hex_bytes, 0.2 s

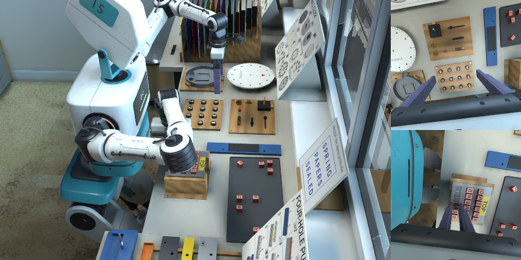R -124 1093 1212, 0 100 0, 99 0 -11, 18. L 48 1012 1578, 0 100 0, -12 0 -99, 128. Base. Camera 1958, -3 62 78, 100 5 0

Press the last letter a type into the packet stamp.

80D7FD835800800800FFF800800800800800800000800800800
